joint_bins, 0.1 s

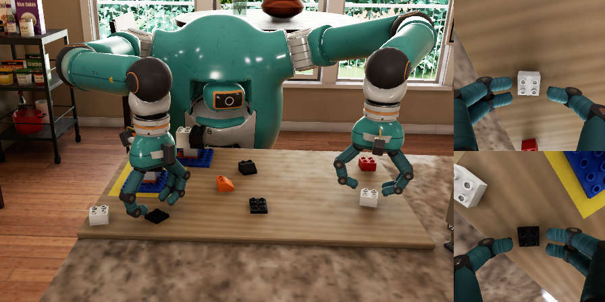R joints 110 41 -70 59 91 -95 -97, 630 -126 30, 1 -1 -100, -76 65 -1, 41, tips 0 -29 129, 12 29 130, -12 28 130. L joints 118 67 -93 79 -72 84 -76, 583 275 39, -1 0 -100, -35 -94 1, 43, tips 0 31 130, 12 -29 131, -12 -29 131. Torso joints 420. Base. Camera 1361 -25 438, -93 3 -38, 3 100 1

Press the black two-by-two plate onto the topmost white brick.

127 127 128 128 127 129 128 82 128 128 128 128 128 128 128 128 128 128 128 128 128 128 128 128 87 128 128 128 128 128 128 128 128 128 128 128 128 128
